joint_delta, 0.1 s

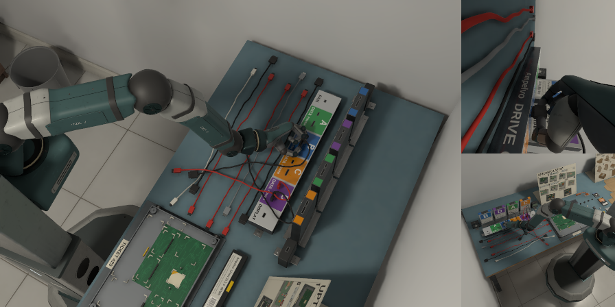R joints 55 82 78 -52 -55, 448 -593 41, -3 -82 -57, 95 -21 25, 5, tips 9 35 103, 18 64 108, 6 45 63. Torso joints 769. Base. Camera -245 -755 1431, 39 23 -89, 38 -92 -7

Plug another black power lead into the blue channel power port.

R501519485498506495t511522488i506475484m500500500 B500500500
